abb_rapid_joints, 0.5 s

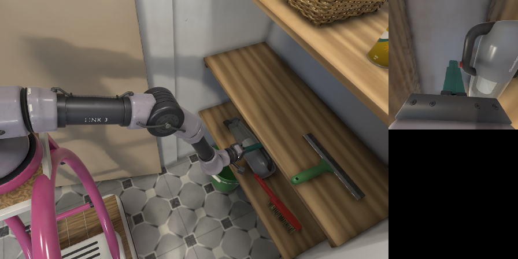R joints 93 105 -9 54 19 -75 -60, 135 -922 174, 0 -99 -10, 0 10 -99, 0. Camera -220 -396 1069, 50 -27 -82, -41 -91 5
MoveAbsJ [93.0,104.5,-9.3,54.4,19.4,-74.8,-59.7], vmax, fine, tool0;
g_MoveTo 0.0;

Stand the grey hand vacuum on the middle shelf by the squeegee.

MoveAbsJ [94.9,107.1,-9.5,53.2,18.2,-76.8,-58.3], vmax, fine, tool0;
g_MoveTo 37.0;
